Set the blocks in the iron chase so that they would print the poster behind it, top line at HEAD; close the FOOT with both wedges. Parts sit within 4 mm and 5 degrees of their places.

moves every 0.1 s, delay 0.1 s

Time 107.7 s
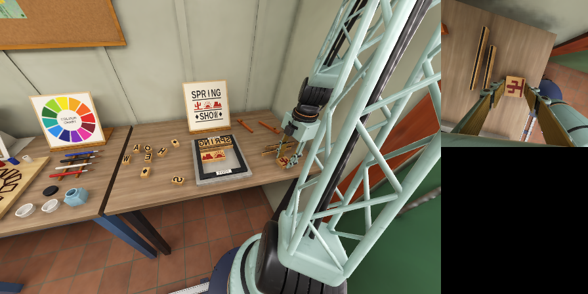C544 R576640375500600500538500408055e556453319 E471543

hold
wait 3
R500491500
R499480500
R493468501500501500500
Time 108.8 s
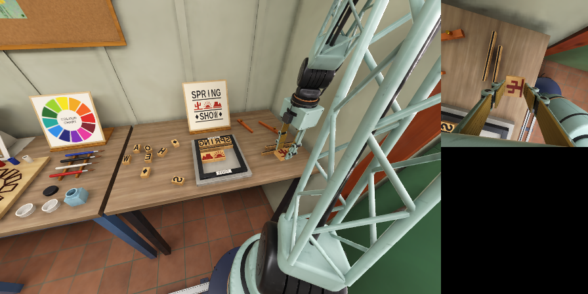C543 R569624376501600500536500407055e548448305 E471543

R445497509500503503500
R444500510501502504500
R444500509500502504500
R443501508500503504500
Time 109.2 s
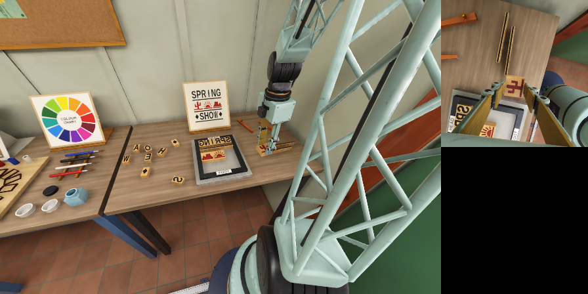C544 R546622379503600500532499405055e539447303 E471543

R444502508500503504500
R449501507500502504500
R454501507500502504500
R463503506500503504500
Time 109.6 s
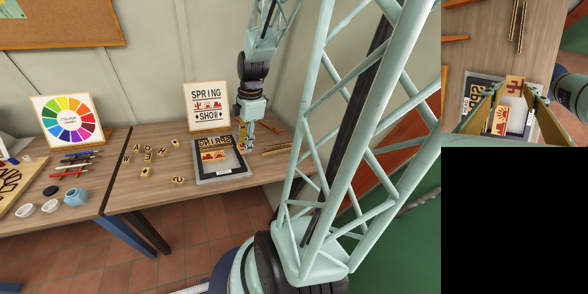C544 R522622382503600500528499404055e531448306 E471543

R471507504500503503500
R483510503500502503500
R492512501
R498510501
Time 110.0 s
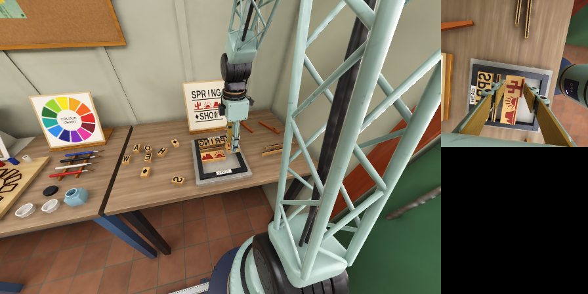C544 R509624384502600500524499403055e526449311 E471543

R499507500
R500504500
hold
R500500500500501500500
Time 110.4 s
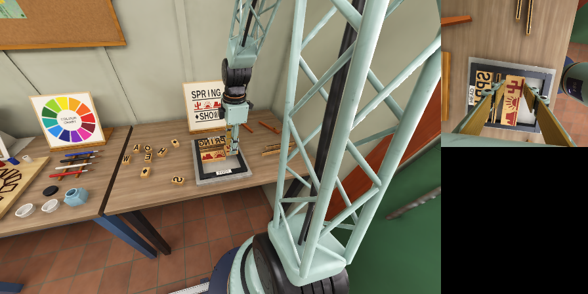C544 R509628384500600500524500403055e526450313 E471543

hold
hold
R500504500
R500507500
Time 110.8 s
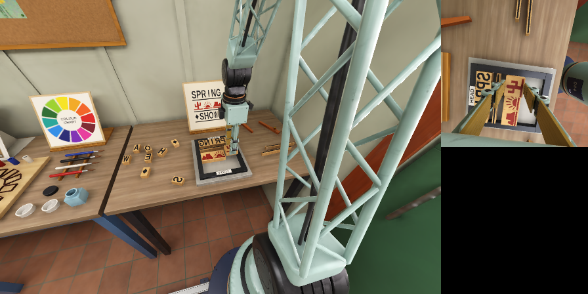C544 R509628384500600500523500403055e526450313 E471543

R500507500
R500504500
R498502500
R497501499
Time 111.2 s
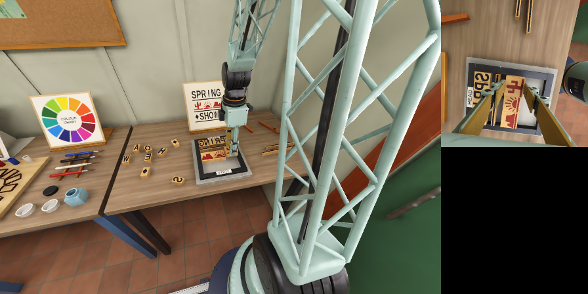C544 R509630384500600500523500403055e525451316 E471543

hold
R499501500
R500503501
R500505501
